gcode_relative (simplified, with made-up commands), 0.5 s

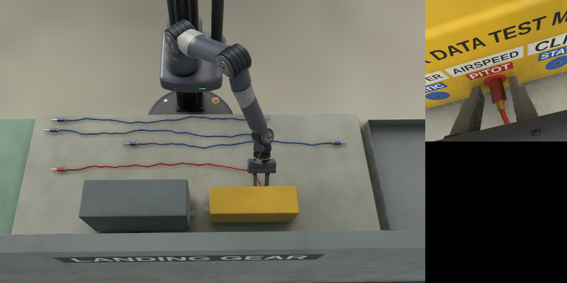R 637 327 49, 75 -1 -66, 0 -100 1, 34. Base. Camera 1144 109 1547, -43 1 -90, 1 100 1

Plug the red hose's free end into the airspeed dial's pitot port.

G91 G1 X-8.1 Y-1.5 Z12.1 A-0.2 B0.2 C0.4 S36.4
M100 (base) -0.3 0.0 0.0
